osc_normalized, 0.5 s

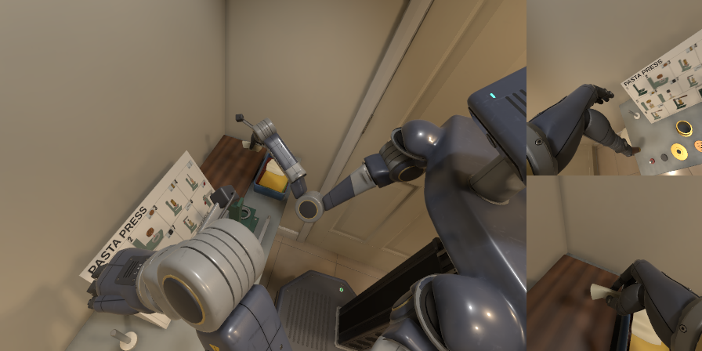R 558 -416 887, 29 -5 -95, -12 -99 2, 0, tips 15 34 124, 17 51 125, 7 43 68, -9 41 60, -22 40 55. L 537 293 1186, 0 0 -100, -100 0 0, 96, tips 15 12 123, 21 -106 124, 4 -106 125, -13 -107 122, -28 -104 102. Base. Camera 387 378 1603, 8 -66 -74, -96 -26 12

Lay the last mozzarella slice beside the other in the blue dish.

[-0.357, 0.260, -0.006, 0.008, 0.001, 0.044, 1.00, 0.000, 0.000, 0.000, 0.000, 0.000, 0.000, 0.000, 0.000, 0.000, 0.000, 0.000, 0.000, 0.000, 0.000, 0.000, 0.000, 0.000, 0.000, 0.000, 0.000, 0.000, -1.00, 0.000, 0.000, 0.000, 0.000, 0.000, 0.000, 0.000, 0.000, 0.000, 0.000, 0.000, 0.000, 0.000, 0.000, 0.000, 0.000, 0.000, 0.000]
